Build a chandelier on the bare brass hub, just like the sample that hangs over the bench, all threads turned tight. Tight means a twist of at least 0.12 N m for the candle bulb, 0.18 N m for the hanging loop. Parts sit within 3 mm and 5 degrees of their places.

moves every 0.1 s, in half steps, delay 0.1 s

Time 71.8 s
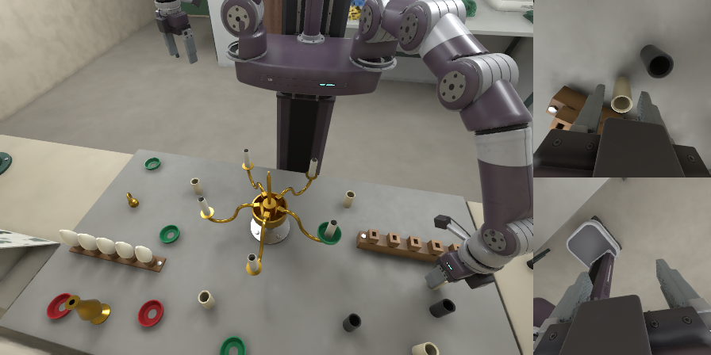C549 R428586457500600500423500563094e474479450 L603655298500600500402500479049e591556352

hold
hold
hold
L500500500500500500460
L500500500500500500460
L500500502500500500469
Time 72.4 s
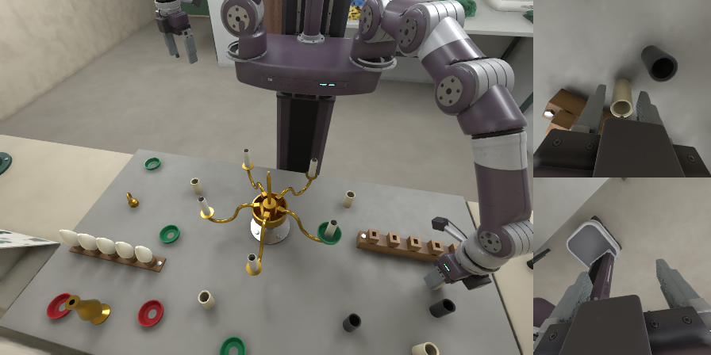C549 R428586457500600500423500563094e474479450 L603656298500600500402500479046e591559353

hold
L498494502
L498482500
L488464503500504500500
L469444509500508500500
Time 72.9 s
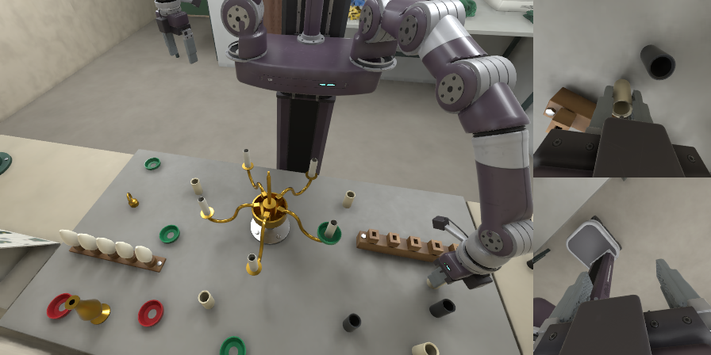C549 R428586457500600500423500563094e474479450 L603654298500600500402500479026e591557352

L445426515500514500500
L426418521502518502500
L412418525502522502500
L406424527502526502500
L402428528502528504500
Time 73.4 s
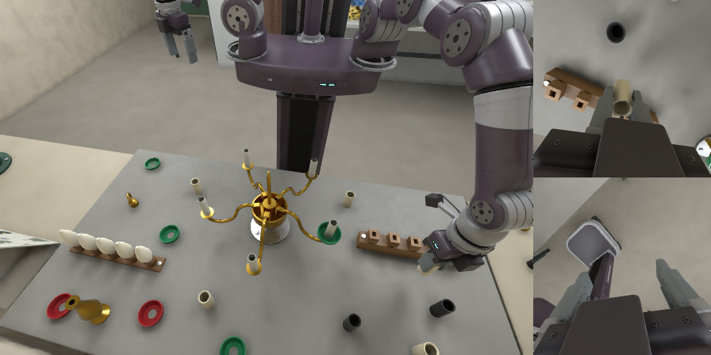C549 R428586457500600500423500563094e474479450 L588636302500600499400500492026e583535355

L398432528504528504500
L398434528504526502500
L396436528502526502500
L394440530502526504500
L392444531502526504500
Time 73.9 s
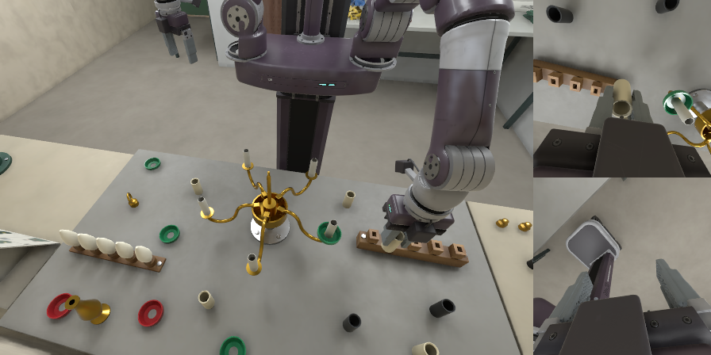C549 R428586457500600500423500563094e474479450 L562618309499600501401499516026e568518361

L396452528500522502500
L406462525500518502500
L426480521502512502500
L453498513502508502500
L477510506
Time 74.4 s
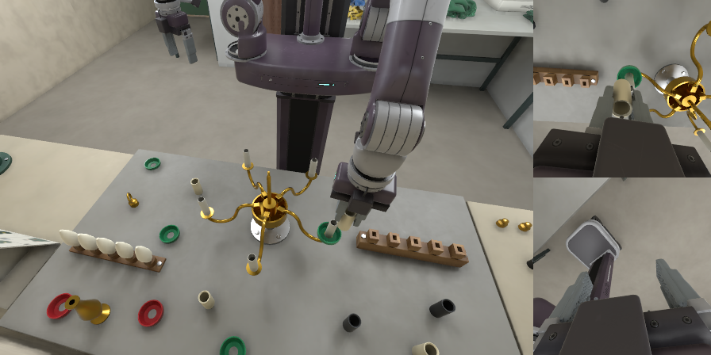C549 R428586457500600500423500563094e474479450 L537607315498600501406498533026e555511368

L492508503500502502500
hold
hold
hold
hold
L505506510498500502500
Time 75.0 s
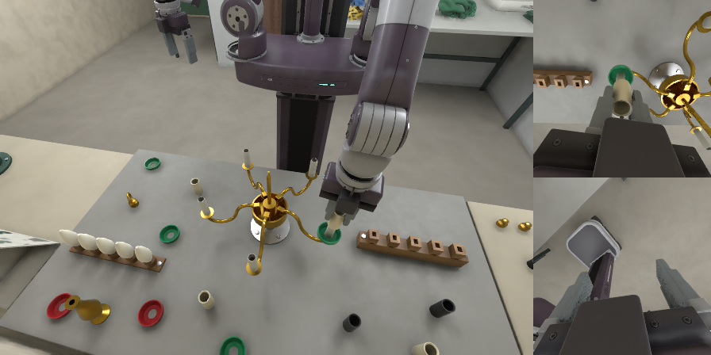C549 R428586457500600500423500563094e474479450 L534608316497600502406497535026e554512368

L508512517
L510518519498500502500
L510522519
L507518513
L503514506
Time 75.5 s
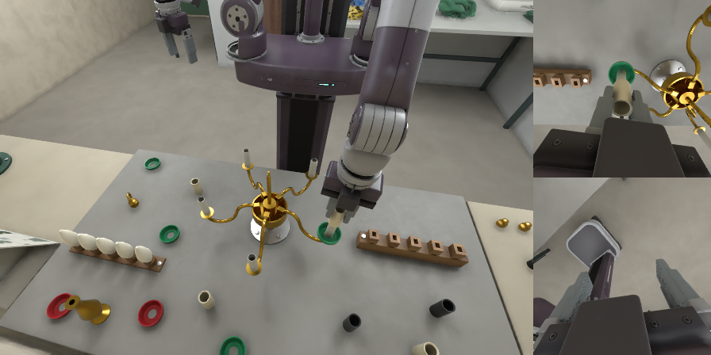C549 R428586457500600500423500563094e474479450 L535611319496600501406496535026e555511369

L500510500
L500510500
L500508502
L502508502
L502506502
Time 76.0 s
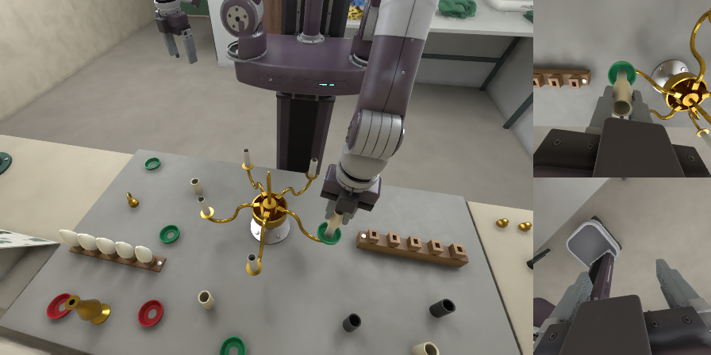C549 R428586457500600500423500563094e474479450 L535614320496600501406496535026e554512368

hold
hold
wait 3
L502500504
hold
hold
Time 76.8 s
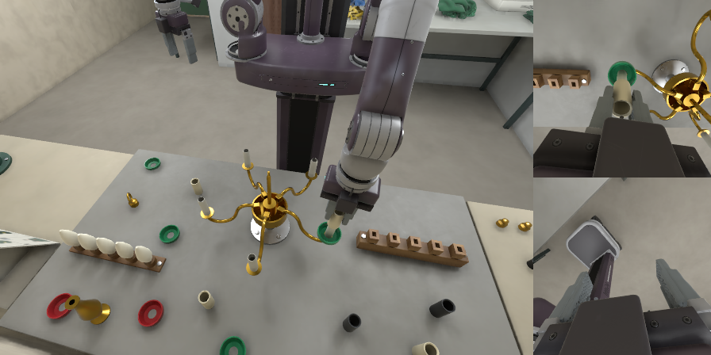C549 R428586457500600500423500563094e474479450 L535615320496600501406496535026e554513368

hold
L500512500
L500524502
L500538502
L500544502
L500546502
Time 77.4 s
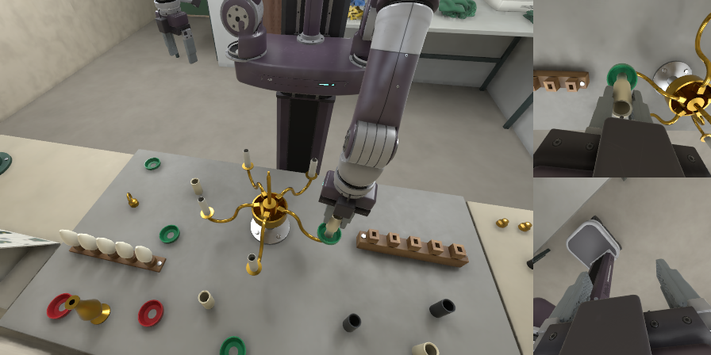C549 R428586457500600500423500563094e474479450 L535620320496600502406496535026e554515367

L500542500
L500532502
L500520502
L500510502
hold
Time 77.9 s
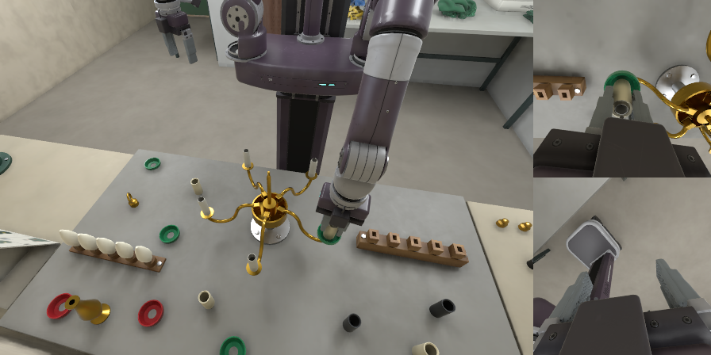C549 R428586457500600500423500563094e474479450 L535628320496600501406496535026e553521364

hold
hold
L502502500500500500516
hold
hold
L500500502
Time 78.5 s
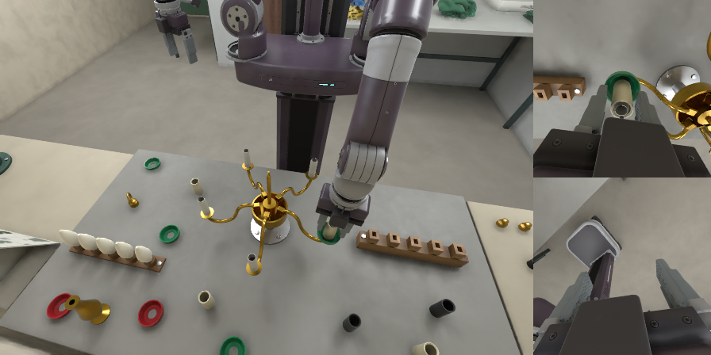C549 R428586457500600500423500563094e474479450 L535628320496600501406496535042e553522364

R498498498 L500492502
R493490493500502500500 L502480502
R480498476500506500500e482492498 L506462503500498500500e503486506
R461524456500508500500e480492498 L515442507500494500500e514448521
R444554439500512500494 L534432523500486500500
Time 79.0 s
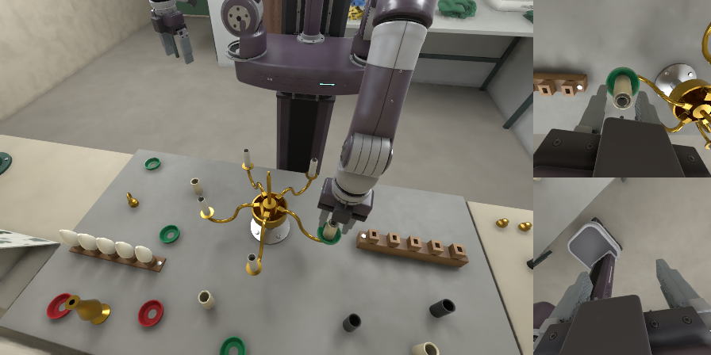C549 R425585453500600500424500566094e473478450 L536622320496600501406496534042e553519365

R437576430498516500500 L563436546500476500500
R437586428498520502495 L586440562502468500500
R441592429498522502500 L598450573504462498500
R443596431498522502496 L602456578504458498500
R443600433498522502500 L602462580504454498500
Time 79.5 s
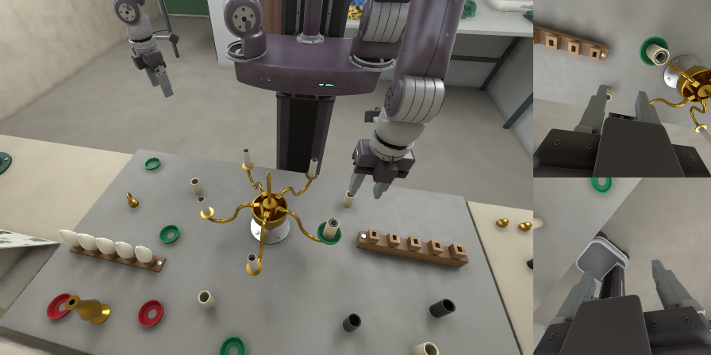C549 R409606435501600501436500577079e448489443 L554607333496600500401496509042e564500377

R445602435498524504500 L601464583504450498500
R448604437498524504500 L601466585504448498500
R448606439498522502500 L599468589504448496500
R450608441498520502500 L597470591504448496500
R455606446498518504500 L596470593504446496500
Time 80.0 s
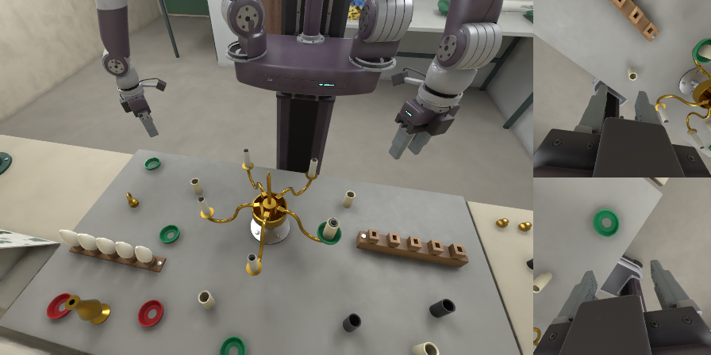C549 R394632418502600501453500588079e426512430 L579597355497600500406497465042e577487395

R461598454498516504500 L594470593504446498500
R471580467498510504500 L590472596504446498500
R482558482498506502500 L588474600504448496500
R493532491 L587474604504448496500
R498514496 L585474606504450496500
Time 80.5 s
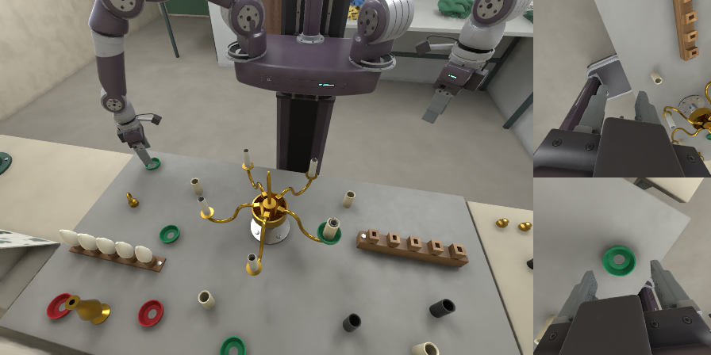C549 R386652409501600501463500593079e417534422 L602589379498600499432498426042e582480415

R502504500498500502500 L583478606504454498500
L581480607504456498500
L576486603504462498500
L568492596504468496500
L554500577506476497500
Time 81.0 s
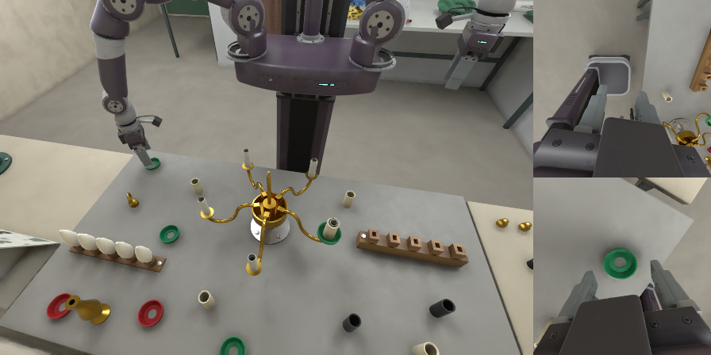C549 R386653409500600500463500593079e416536422 L622583405499600498465498406042e579478426

L535510551506484497500
L519514526504492498500
L509510511
hold
hold
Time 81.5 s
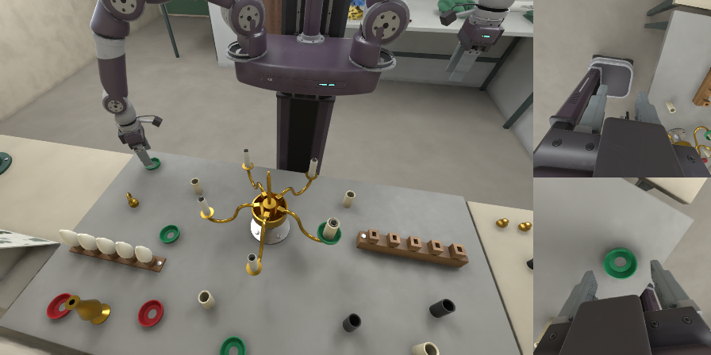C549 R386653409500600500463500593079e416536422 L628585414500600500474500403042e583478427

hold
hold
hold
R500500500 L504504500
hold
L502504500
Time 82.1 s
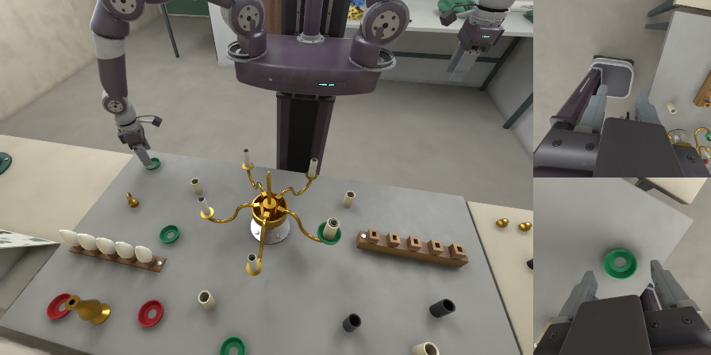C549 R386653409500600500463500593079e416536422 L629585414500600500474500403042e583478427

hold
hold
R504510498
R506520497
R506536497
R506546497
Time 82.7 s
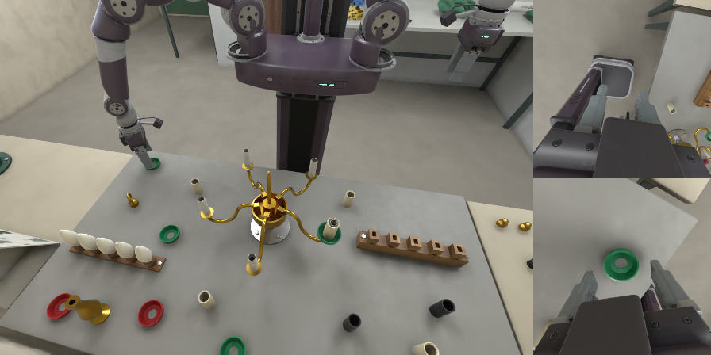C549 R387655408500600500463500593079e416537421 L629585414500600500474500403042e583479427

R506542497
R502530500
hold
hold
R502500500
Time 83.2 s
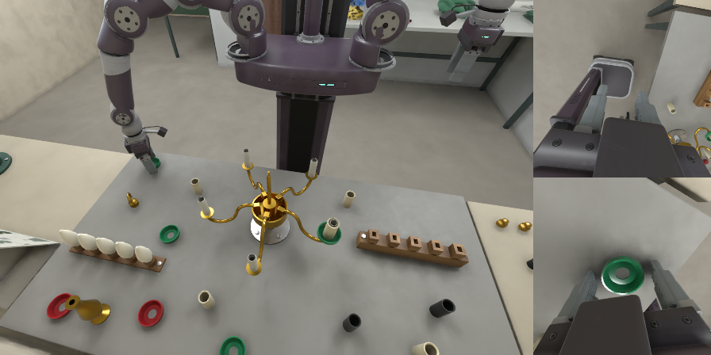C549 R387663408501600500463500593079e415545420 L629585414500600500474500403042e583479427

R502502500
R502502500500500500460
R500502500500500500460
R500500500500500502460
R502500500500500502490
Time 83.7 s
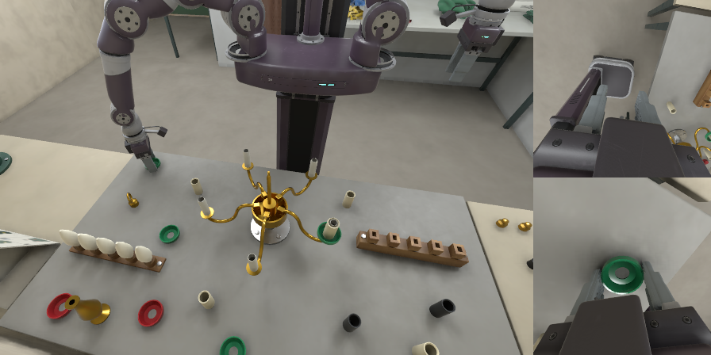C549 R387663408500600500463500593057e415545420 L629585414500600500474500403042e583479427

R502498500500500500490
R502488500500500500490
R508470497
R533448489500494500500
R560432480500486498500
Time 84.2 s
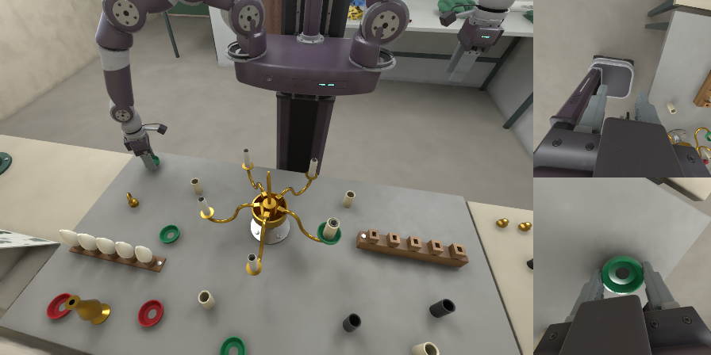C549 R388660408500600500463500593057e416541420 L628585414500600500474500403042e583479427

R588426471500480498500
R603426466500476498500
R613432461500470498500
R615436461502466498500
R617442460502464498500
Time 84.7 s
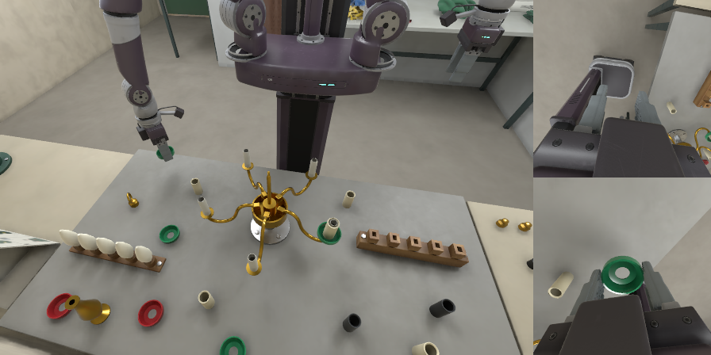C549 R410642400499600500446500584057e430520414 L629585414500600500474500403042e583479427

R617444460500460496500
R619446460500456496500
R621448460500454496500
R620450458500450498500
R620452458500448498500
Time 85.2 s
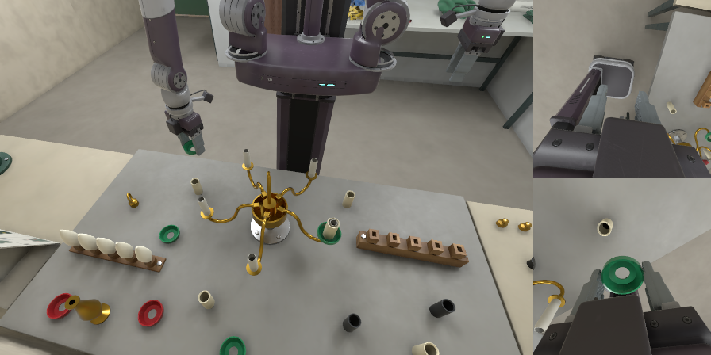C549 R440626390499600500420499560057e453504408 L629585414500600500474500403042e583479427

R620456458502446496500 L500502500
R620460458502446496500
R614468459500450496500
R601478464500456496500
R574494473500468496500
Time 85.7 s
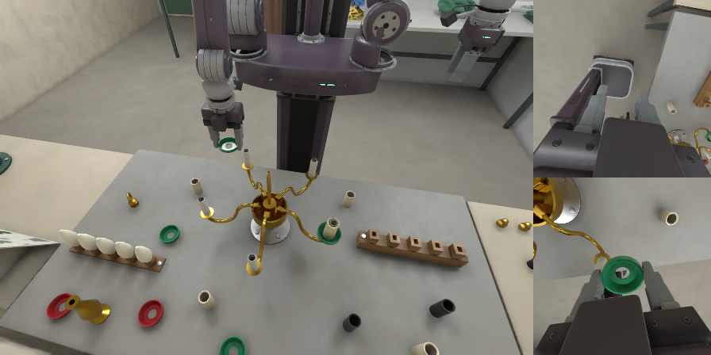C549 R473614378499600500401499514057e476495407 L629585414500600500474500403042e583479427

R545508484500480498500
R520510494
hold
R500502500500500498500
hold
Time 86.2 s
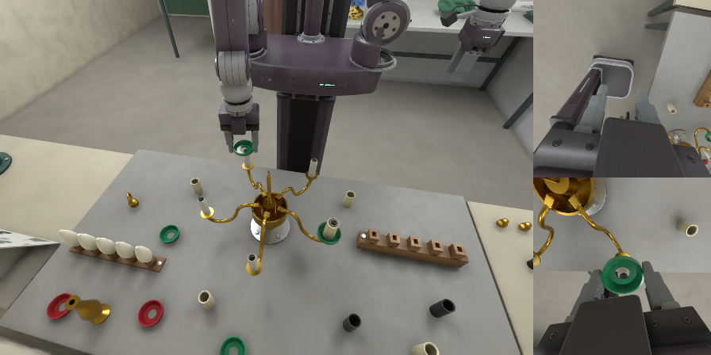C549 R482615375500600500400500501057e482496405 L629585414500600500474500403042e583479427

hold
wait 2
R498504500
R496504500
hold
hold
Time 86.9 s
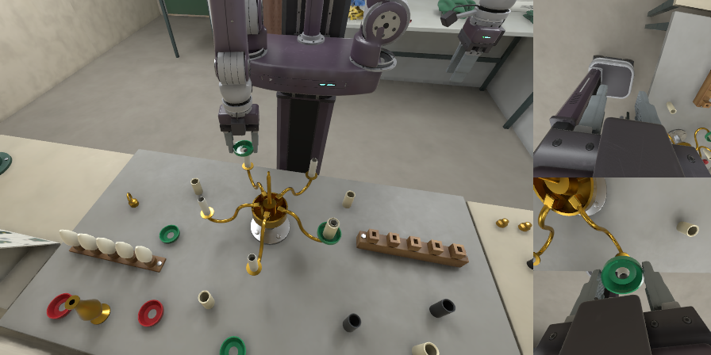C549 R482615375500600500400500501057e482496405 L629585414500600500474500403042e583479427

hold
R501508512
R502514524502500500500
R503520530
R503524528
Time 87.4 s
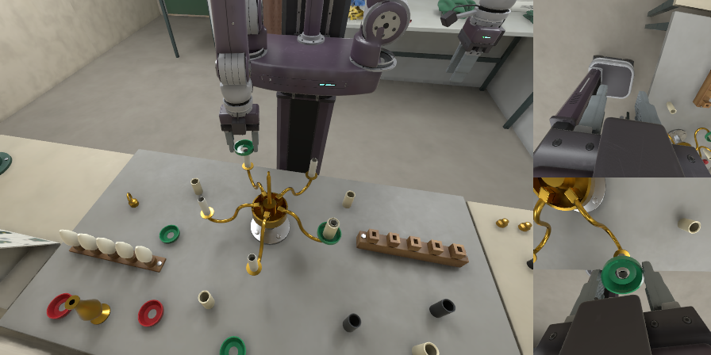C549 R482616377500600500400500501057e482497405 L629585414500600500474500403042e583479427

R502522518
R501516506
R500512500
R498510500
R498510500
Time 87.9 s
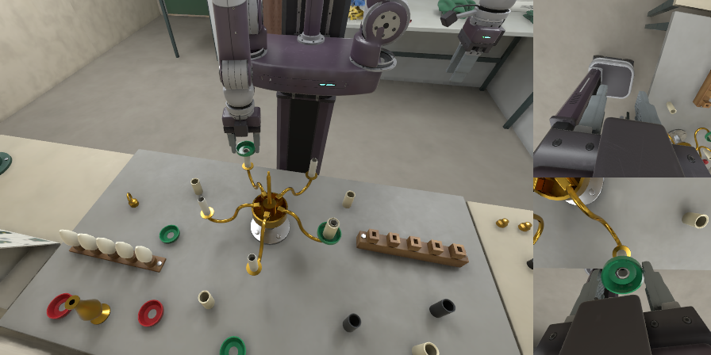C549 R482621381500600501400500501057e482499403 L629585414500600500474500403042e583479427

R498508502
R500506502
hold
hold
hold
R498512500
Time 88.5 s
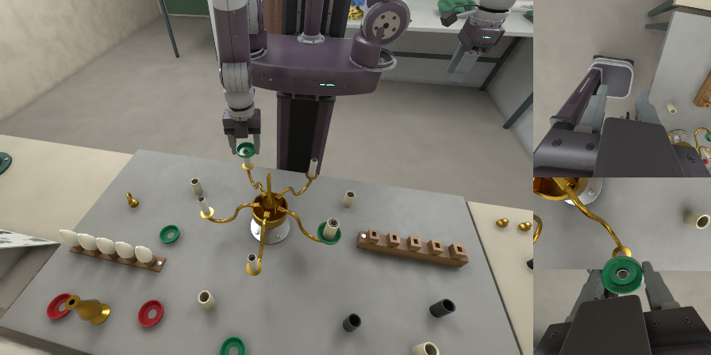C549 R482622381500600501400500501057e482500402 L629585414500600500474500403042e583479427

R498524500
R500538498
R500548498
R500550500
R500544498
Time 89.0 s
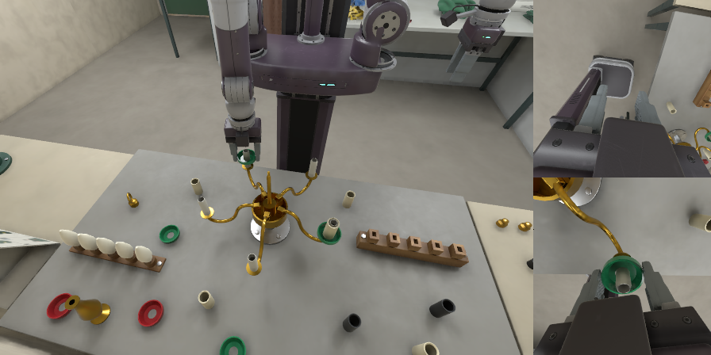C549 R482630380500600501400500501057e482506398 L629585414500600500474500403042e583479427

R500532500
R500520500
R500510500
hold
hold
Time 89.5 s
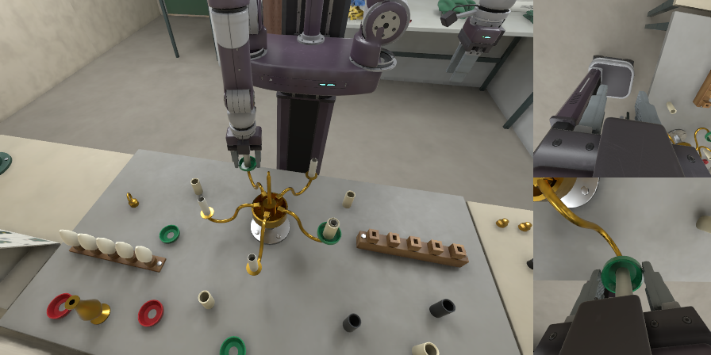C549 R482636380500600501400500501057e482512393 L629585414500600500474500403042e583479427

R498504500500500500514
hold
hold
R500502502
R500494502
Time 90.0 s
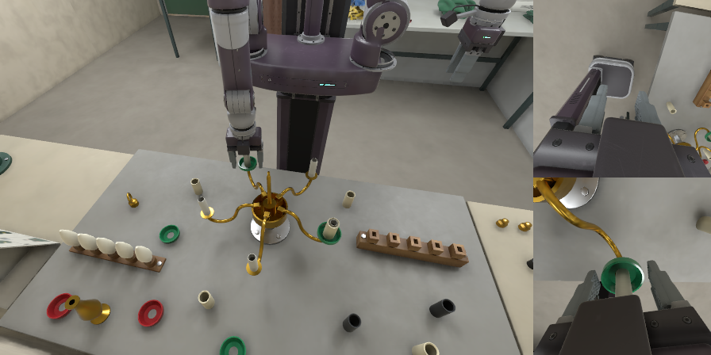C549 R482636380500600501400500501071e482512393 L629585414500600500474500403042e583479427

R500480502
R496452498
R491422493500502500500
R468418481500512500492
R432442464498526500500
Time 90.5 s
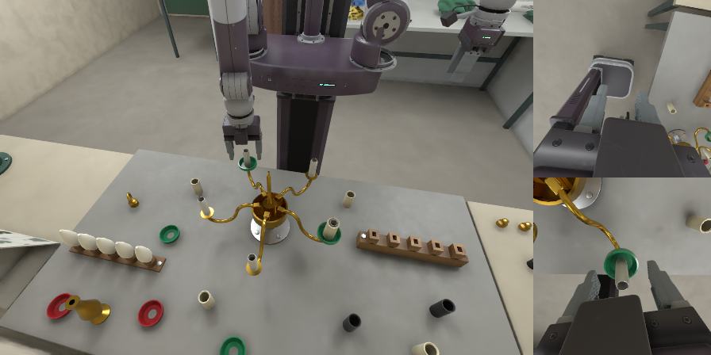C549 R481624379500600500400500503071e482504399 L629585414500600500474500403042e583479427

R403486457500534500487
R390534461500538500500
R387566477500538502500
R387578497500538502500
R393578517500536502500
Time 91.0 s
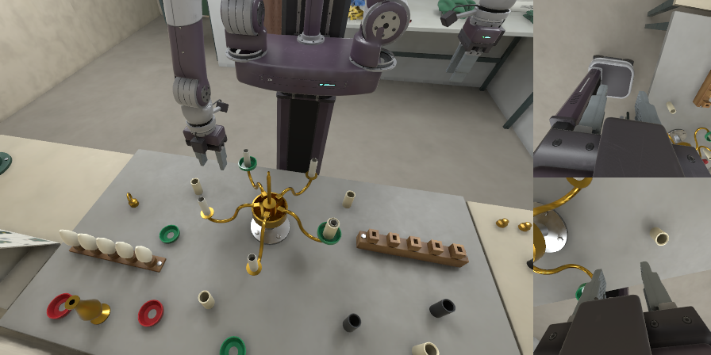C549 R459625371501600500405501530052e466506398 L629585414500600500474500403042e583479427

R404574528498532502500
R428562527498526502497
R454546521500518502497
R477528512500508504500
R492514505
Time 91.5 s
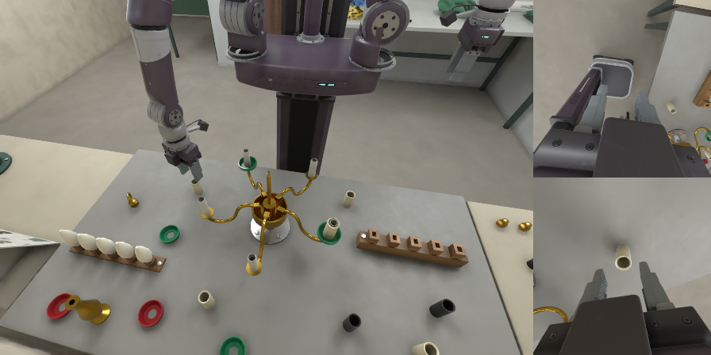C549 R437642376501600500415501553049e449520395 L629585414500600500474500403042e583479427

hold
hold
hold
hold
hold
R502514500
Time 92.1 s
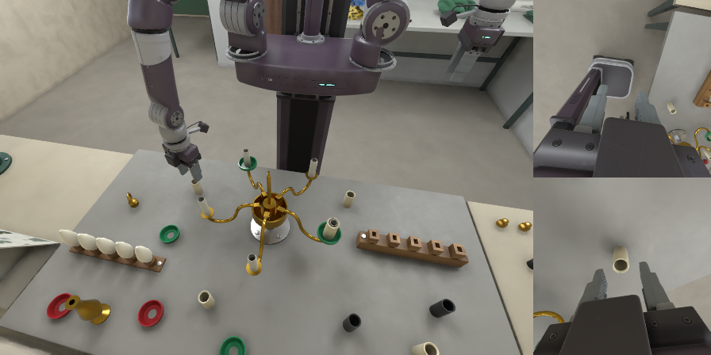C549 R437643376500600500416500554049e448521395 L629585414500600500474500403042e583479427

R502528502
R502546502
R502556502
R502552502
R502538502
